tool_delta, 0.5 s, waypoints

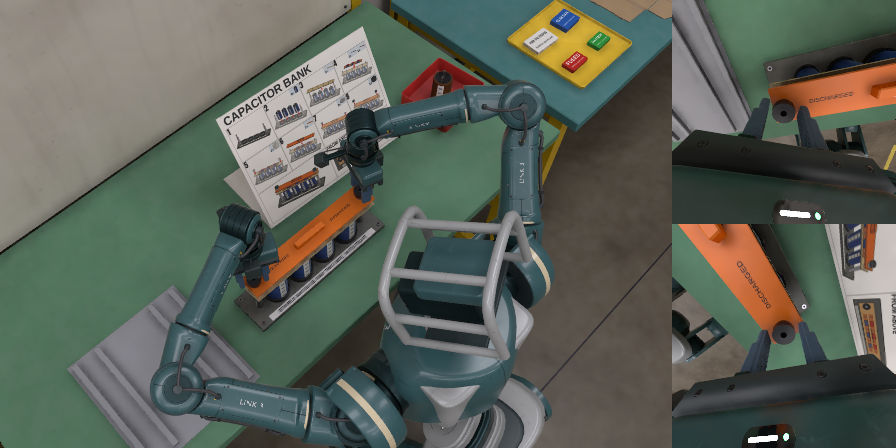R 36 1253 857, 1 100 0, -44 1 90, 40. L -187 1256 641, -1 100 -1, 95 1 33, 40. Base. Camera 1394, -1 85 52, 100 1 0

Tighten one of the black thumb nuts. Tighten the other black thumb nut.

R487491433500500471530 L493499453500500497514 B500500500
